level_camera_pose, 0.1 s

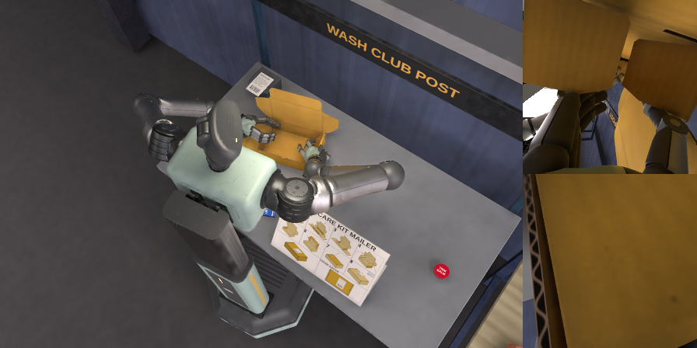R 35 1820 1004, 7 66 75, -88 -31 36, 30, tips 0 -32 145, 23 70 147, 0 16 146, -23 22 147. L -151 1776 1060, 89 24 -39, 35 18 92, 51, tips 0 57 146, 23 -8 147, 0 -11 146, -23 -11 147. Base. Camera 1864, -10 89 44, 99 11 0
R509955501507566575412469536030t500500500i500500500m500500500r500500500 L462944515589524461535518592051t500500500i500500500m500500500r500500500 B500500500

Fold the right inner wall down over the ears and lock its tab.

R509956501508565576411470535028m500499500r500501500 L462945515589523461535520591052t500501500
